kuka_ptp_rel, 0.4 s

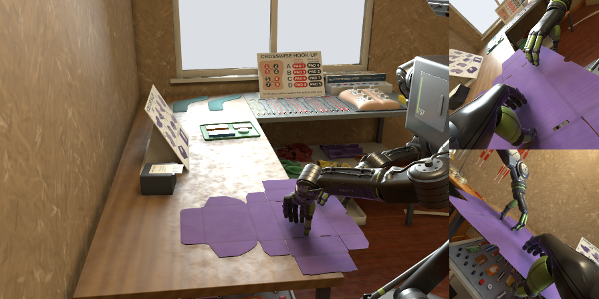R joints -26 14 -27 124 -25 -27 26, 350 -64 761, 52 17 -84, 79 28 54, 72, tips 15 3 124, 21 90 126, 4 91 125, -12 91 122, -27 91 108. L joints 67 33 -88 81 103 -50 -54, 480 70 777, 1 -1 -100, -1 100 -1, 53, tips 16 -12 124, 21 -79 125, 4 -80 125, -12 -81 122, -27 -83 109. Torso joints 393. Base. Camera 802 1171 1447, -8 -93 -36, -100 9 -2

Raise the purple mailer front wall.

R: PTP_REL {A1 1.72, A2 -0.37, A3 -0.82, A4 1.70, A5 1.24, A6 -5.06, A7 -0.94}
R: GRIP(72.8)
L: GRIP(51.8)
L: SET_thumb({thumb_x -1.0, thumb_y -0.4, thumb_z -0.1})
L: SET_index({index_x -1.1, index_y -2.3, index_z -0.8})
